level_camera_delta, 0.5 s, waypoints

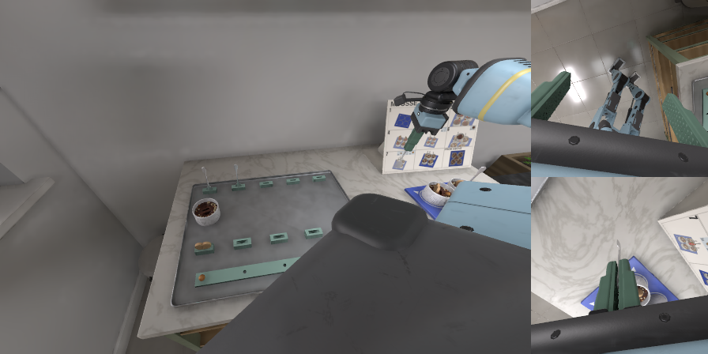R 470 336 522, 0 100 0, 37 0 93, 2. L -395 200 -127, 0 100 -1, 36 1 93, 110. Base. Head -39 42. Camera 535, 0 67 74, 100 0 0

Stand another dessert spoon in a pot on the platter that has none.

R653531375500524500498 L500501500
